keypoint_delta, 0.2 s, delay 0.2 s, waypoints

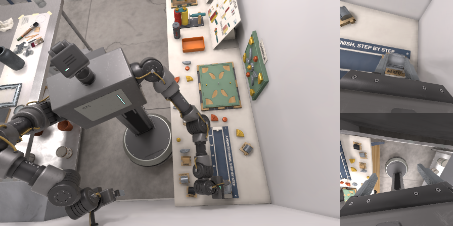R -348 836 -46, 0 100 0, -92 0 -39, 110. L 189 1178 0, 68 73 0, 0 0 -100, 41. Base. Camera 1247, -11 93 36, 99 11 0

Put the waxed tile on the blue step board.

R501500501 L501518493502500516498500494 B500500499
